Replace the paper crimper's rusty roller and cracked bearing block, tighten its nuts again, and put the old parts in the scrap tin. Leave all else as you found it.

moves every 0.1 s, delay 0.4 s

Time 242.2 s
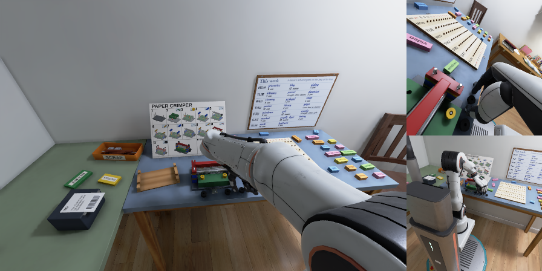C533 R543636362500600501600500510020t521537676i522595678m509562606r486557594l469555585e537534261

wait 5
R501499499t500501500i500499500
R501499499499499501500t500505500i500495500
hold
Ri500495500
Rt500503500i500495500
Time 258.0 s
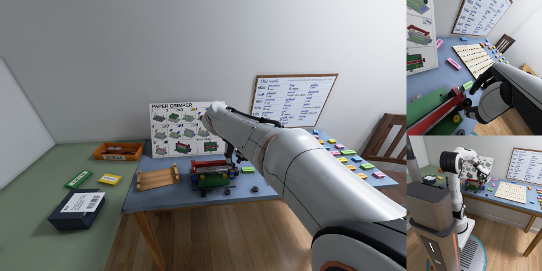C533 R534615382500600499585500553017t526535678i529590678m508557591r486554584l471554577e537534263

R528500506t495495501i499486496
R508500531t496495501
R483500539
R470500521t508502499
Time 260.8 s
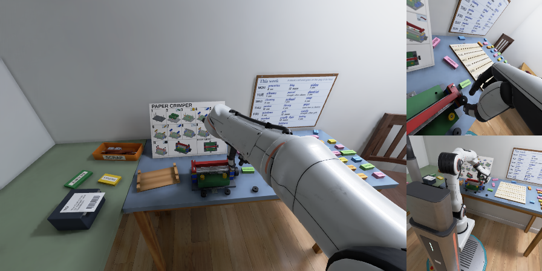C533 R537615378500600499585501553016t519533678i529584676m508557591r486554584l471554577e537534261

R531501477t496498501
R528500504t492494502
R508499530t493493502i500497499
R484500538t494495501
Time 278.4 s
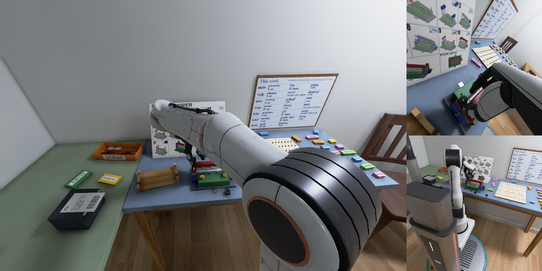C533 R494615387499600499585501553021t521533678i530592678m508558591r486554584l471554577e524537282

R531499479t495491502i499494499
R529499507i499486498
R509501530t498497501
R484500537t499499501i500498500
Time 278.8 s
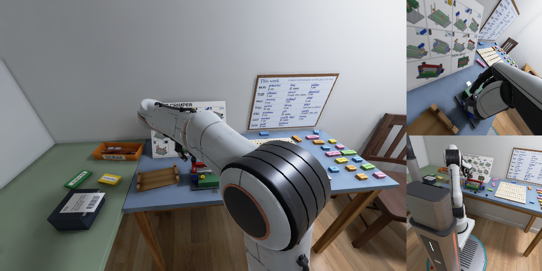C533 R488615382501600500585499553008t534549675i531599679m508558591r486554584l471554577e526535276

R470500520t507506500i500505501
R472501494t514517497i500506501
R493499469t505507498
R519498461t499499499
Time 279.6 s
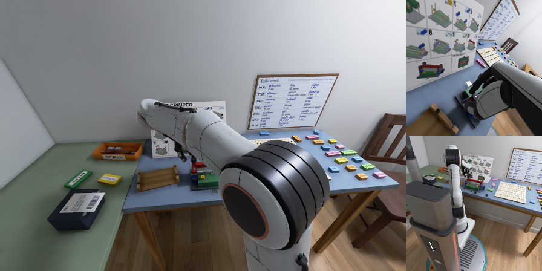C533 R488615383501600500585499553011t534546676i531599680m508558591r486554584l471554577e526535276

R471500520t508505499i501504501
R473501493t514516497
R494499469t505506499
R519498462t499499500i500502500
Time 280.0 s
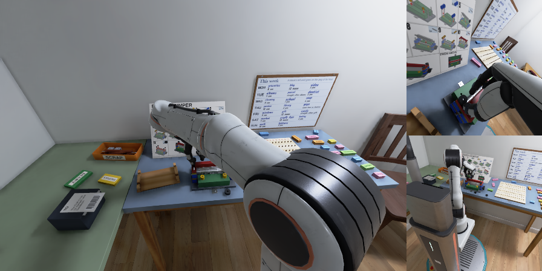C533 R494615387499600499585501553017t520533678i529586677m508558591r486554584l471554577e524537282

R532499479t495496501i498496499
R530499505t496496501i497487497
R508500530i498493499
R484500538i500499500
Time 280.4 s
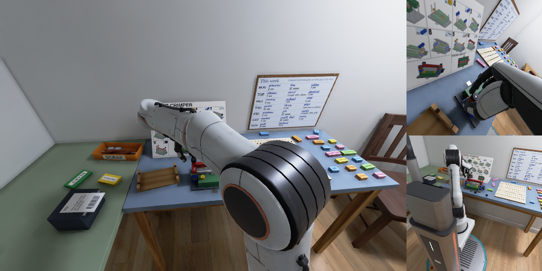C533 R488615383501600501585499553012t534545676i532599679m508558591r486554584l471554577e526535277

R470500519t508505499i501504501
R472500494t519518497
R494499469t506507499
R518498461t499500500
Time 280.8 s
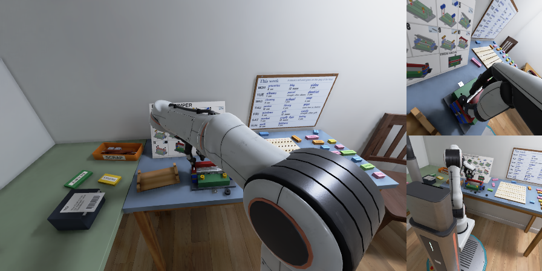C533 R494615387499600499585501553018t519533678i528587677m508558591r486554584l471554577e524537282

R532499478t494495501
R530499505i498487498
R508500529i499491498
R483500537t499499500i500498499
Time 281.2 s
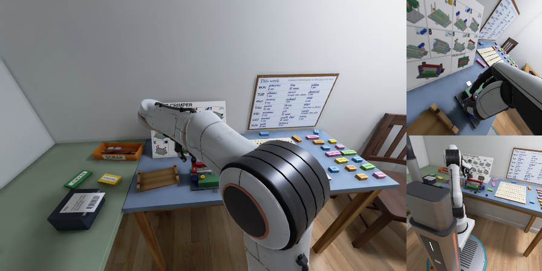C533 R488615383501600501584499554011t535545676i532599679m508558591r486554584l471554577e526535277

R470500520t508504500i501504501
R471500495t523515497i501506501
R494499469t509507499
R518498461t499500500i500502500
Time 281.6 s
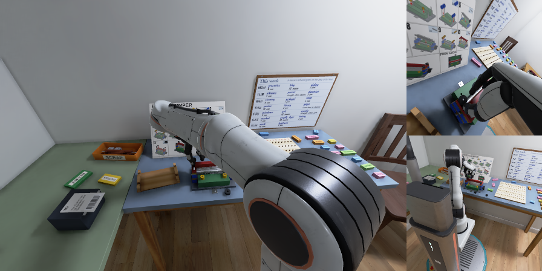C533 R494615387499600499585501553014t516536677i529585677m508558591r486554584l471554577e524537282

R533499478t493496501
R531499504t494496501i496486498
R507500530i498493499
R483501537i500498500
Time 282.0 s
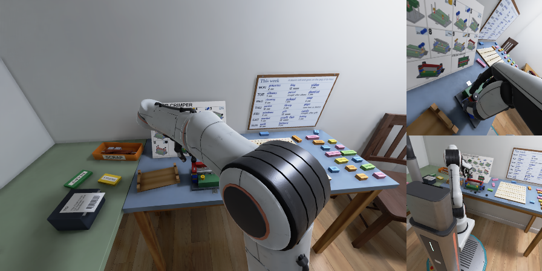C533 R487615383500600501584499554012t536545676i533599679m508558591r486554584l471554577e526535277

R470500520t506505499i501503501
R471499498t522516497i501504501
R495499484t508507498i501503500
R518498485t500499500
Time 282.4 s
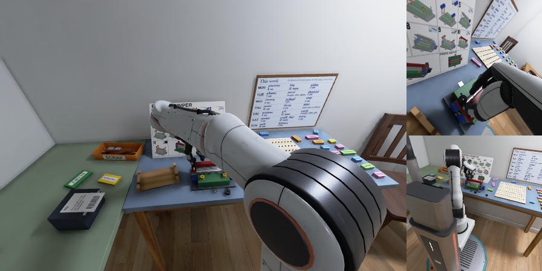C533 R494615387499600499585501553017t518534678i528587677m508558591r486554584l471554577e524537282

R518498491t494496501
R507499497t495496501
Rt496498500
Rt498499500
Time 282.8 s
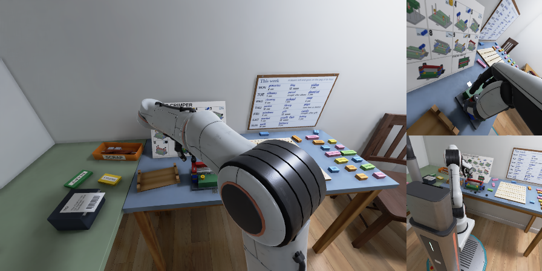C533 R489615385500600500585500553009t534544676i530591678m508558591r486554584l471554577e524536281

R502499498
R514499493
R522499493
R507499512t500501500
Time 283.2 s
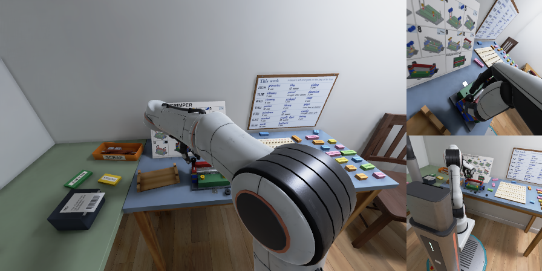C533 R491615385500600500585500553013t528540677i530591678m508558591r486554584l471554577e525536280

R485499531t498508499
R472500519t503516498
R472500494t514525495
R492499469t506508498
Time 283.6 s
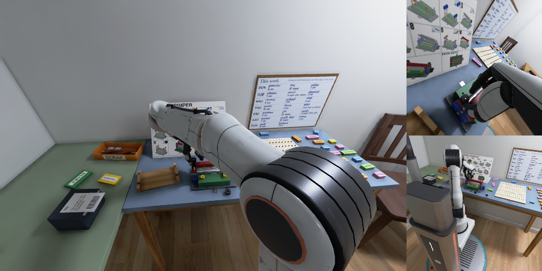C533 R496615384499600500585501553019t530534678i530591678m508558591r486554584l471554577e526536278

R518498462t501495501
R532499479t496489502i498495499
R530500505t496492502i497485497
R508500530t498496501i498492499
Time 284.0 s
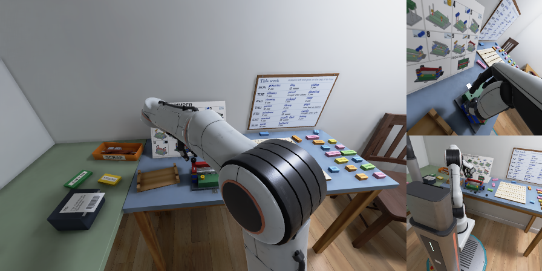C533 R486615384501600500585499553003t533552674i531596679m508558591r486554584l471554577e523537281

R484500538t499498501i500498500
R471500520t508503499i501504501
R471499498t524514497i501505501
R494499484t510508498
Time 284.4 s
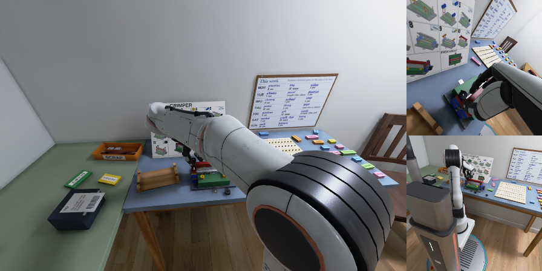C533 R495615385499600500585501553013t522538678i528586677m508558591r486554584l471554577e526536278

R518498485t499501500
R518499492t493497501i500501500
R507499497t494496501
Rt494497501
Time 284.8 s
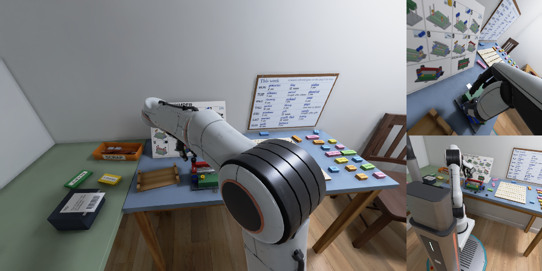C533 R486615387500600499585500553010t535543676i529590678m508558591r486554584l471554577e522537282

Rt497498501
R501498499t492497500i494503500m501504515r500502507l499502507
R501488499i492504500
R504478498500501500500l500501505
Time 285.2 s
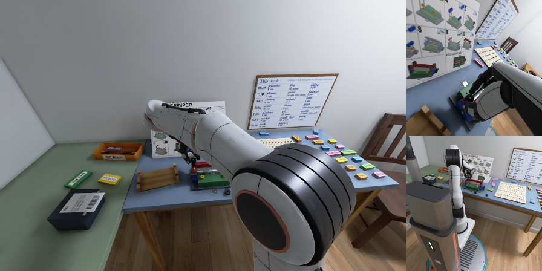C533 R491615385500600500585500553012t530541677i529591678m508558591r486554584l471554577e525536279

R515476490500504500500i498502500m500501502r500501502l500500502
R526483481500508500500i499501500m500501500r500501502
R535491474500510500500
R541497471499511500500r500501502
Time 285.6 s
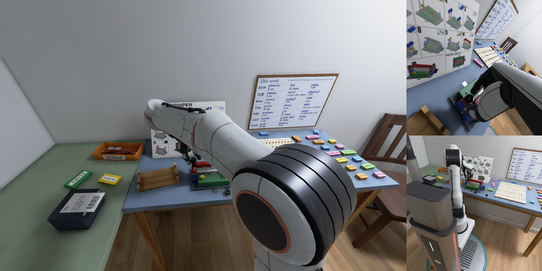C533 R491611385500600500585500553018t522538677i523594678m509561604r486555590l470555583e525536279

R542499470499511500500
R542500470499512499500
R541503471499512499500
R540509472499512499500
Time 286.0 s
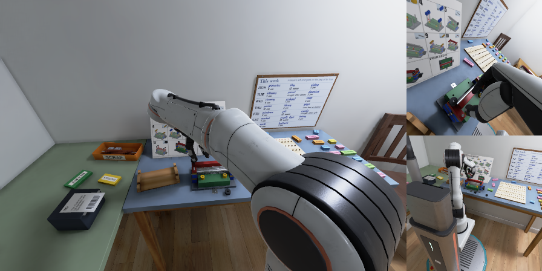C533 R503605376499600500591500542020t521538677i522596678m509562605r486556593l469555584e533534269

R528525480499511498500
R514539490499510498500
R505542497499509499500
R501537499499506499500
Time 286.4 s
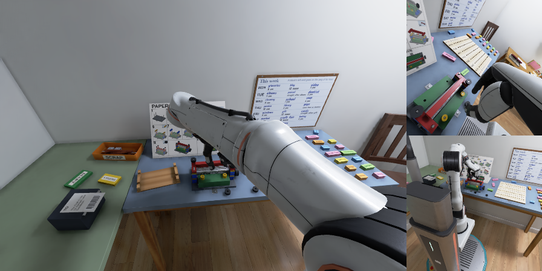C533 R521606363498600501597501526020t521538677i522596678m509562605r486557594l469555584e540534257

R501530499500503499500
R501520499
R501510499500500500500
hold
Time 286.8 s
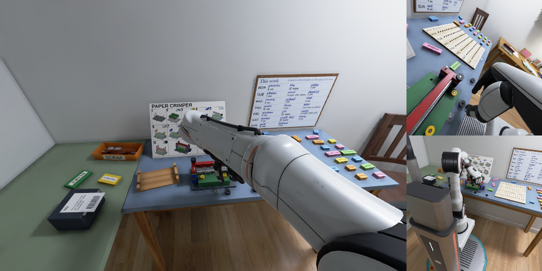C533 R527622359499600500599501512020t521538677i521596678m509562605r486557594l469555584e538534261

hold
R500499500
hold
hold
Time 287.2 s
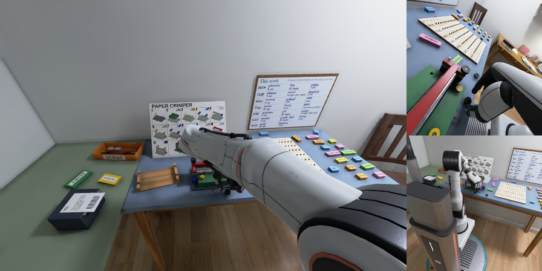C533 R527630359500600500599500510020t521538677i521596678m509562605r486557594l469555584e537534262

R500500500
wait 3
R501507500
R502514500
R502514500
R502509500
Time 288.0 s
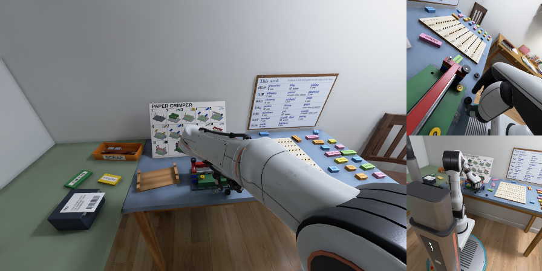C533 R527630359500600500599500510020t521538677i521596678m509562605r486557594l469555584e537534263

R501504500
hold
hold
R501500499t500504500i500497500
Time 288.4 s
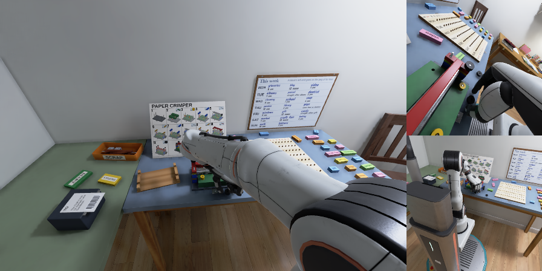C533 R527636359500600500599500510020t521538677i521596678m509562605r486557594l469555584e536534264

Rt500506500i500495500
Rt500506500i500495500
Rt500505500i500495500
Rt500505500i500495500
Rt500505500i500494500
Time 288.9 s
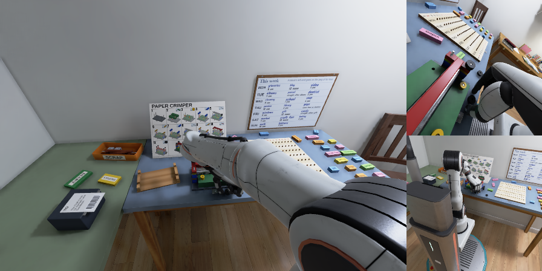C533 R527636359500600500599500510016t521541677i522594678m509562605r486557594l469555584e536534264

Rt500501500i500499500
Rt501505498i501495498m500500499r499500499
Rt501510497i502490497m500500496r500500496l501501497
Rt501513496i502487496m500499495l501501496
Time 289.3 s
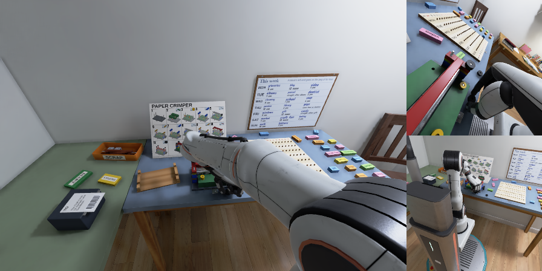C533 R527636359500600500599500510008t521546677i522589679m509562605r486557594l469555584e536534264

Rm500500495r500500496
Rt501513496m500500495r500500496l501501496
R501498500m500500496r500500496
R501491500m500500496r500501496l501501497
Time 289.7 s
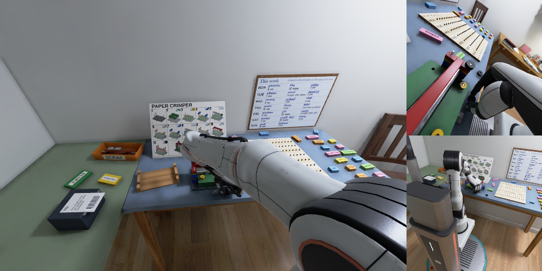C533 R527636359500600500599500510006t522547677i522587678m509562602r486557590l470556582e536534264

R500481499m500500496r500501496l500501497
R500471499500501500500
R500466500500502500500m500500496r499501496l500501497
R501459501500506500500
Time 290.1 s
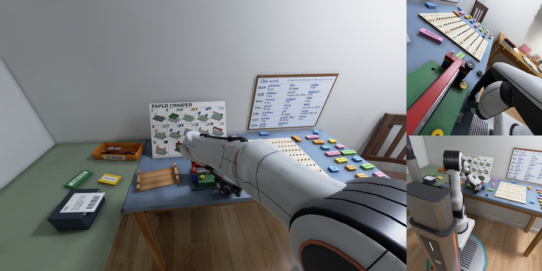C533 R527635359500600500599500510006t522547676i522587678m509562596r486557586l470557577e536534264

R499454501500510500500t501512497m500501497r499502498l500501498
R487459505499512500500
R474471510499513500500m500501498r500502499l500501499
R462486515499513500500
